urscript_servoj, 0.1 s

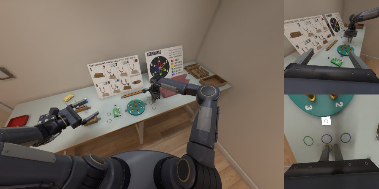R joints 15 67 50 75 112 -76 -64, 566 -100 12, 0 0 -100, 93 37 0, 15. L joints 58 3 2 131 73 71 25, 367 300 204, 77 -59 -24, -63 -77 -12, 110. Torso joints 511. Base. Camera 51 0 673, 66 0 -75, -1 -100 0
servoj([0.2681, 1.1631, 0.8793, 1.3164, 1.9502, -1.3324, -1.1189]) # right
rq_move(220) # right
servoj([1.0195, 0.0475, 0.0365, 2.2901, 1.2680, 1.2459, 0.4288]) # left
rq_move(0) # left
set_torso([0.511])
set_base([0.000, 0.000, 0.0000])

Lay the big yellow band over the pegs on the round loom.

rq_move(230) # right
set_base([0.000, 0.000, -0.0006])
